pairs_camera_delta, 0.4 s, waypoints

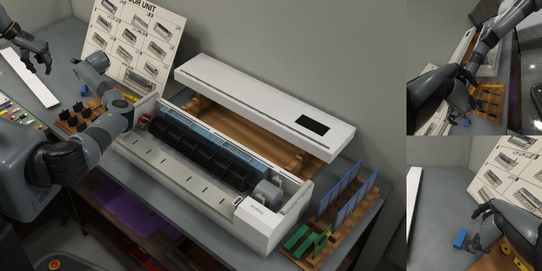R -481 -231 1840, -40 65 65, 6 -69 72, 38, tips 17 9 124, 27 84 125, 6 44 75, -13 40 67. L -548 -223 1465, 1 72 70, -100 1 0, 18, tips 17 -22 124, 26 -70 125, 6 -44 75, -13 -40 66. Base. Camera 1165, 0 -72 -69

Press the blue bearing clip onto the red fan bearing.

R: position x=-15 y=+1 z=-18 rotation rx=-1.5 ry=+18.3 rz=-9.1 grip=+1 thumb thumb_x=+0 thumb_y=+0 thumb_z=+0 index index_x=+0 index_y=+0 index_z=+0 middle middle_x=+0 middle_y=+0 middle_z=+0 ring ring_x=+0 ring_y=+0 ring_z=+0 | L: position x=+0 y=+0 z=+0 grip=+1 thumb thumb_x=+0 thumb_y=+0 thumb_z=+0 index index_x=+0 index_y=+0 index_z=+0 middle middle_x=+0 middle_y=+0 middle_z=+0 ring ring_x=+0 ring_y=+0 ring_z=+0 | base forward=+0 left=+0 turn_left=+0.0
